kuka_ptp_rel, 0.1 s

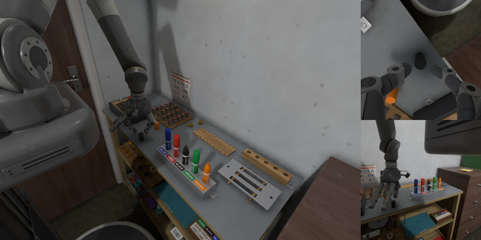R joints -51 51 -24 125 -101 -26 14, 405 205 68, -3 3 -100, -74 67 5, 32, tips 0 -29 176, 30 124 157, 0 27 178, -30 125 157. Torso joints 913. Base. Camera 80 -430 584, 57 61 -55, 74 -67 2

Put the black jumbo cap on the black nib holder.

PTP_REL {A1 0.69, A2 0.86, A3 0.91, A4 -0.43, A5 1.05, A6 0.76, A7 -1.40}
